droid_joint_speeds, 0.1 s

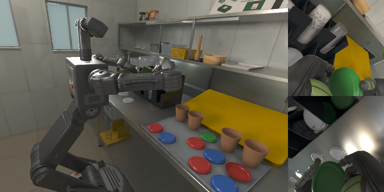R joints 102 46 -92 103 136 -56 124, 438 -10 263, -18 98 -3, 10 -2 -99, 64, tips 16 -6 124, 15 101 125, 6 44 66, -10 41 59, -22 41 54. L joints 91 56 -88 129 49 -27 141, 441 6 261, -3 -98 -18, -96 -2 26, 70, tips 15 12 123, 15 -101 125, 6 -44 74, -10 -40 66, -22 -39 59. Torso joints 390. Base. Camera -198 -904 512, 54 76 -36, 83 -55 6

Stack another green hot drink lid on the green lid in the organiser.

[0.00, 0.00, 0.00, 0.00, 0.00, 0.00, 0.00, 0.49, 0.000, 0.000, 0.000, 0.000, 0.000, 0.000, 0.000, 0.000, 0.000, 0.000, 0.000, 0.000, 0.000, 0.000, 0.000, -0.03, -0.05, 0.03, 0.00, -0.05, -0.04, 0.05, 0.27, 0.000, 0.000, 0.000, 0.000, 0.000, 0.000, 0.000, 0.000, 0.000, 0.000, 0.000, 0.000, 0.000, 0.000, 0.000, 0.000, 0.000, 0.000, 0.00]
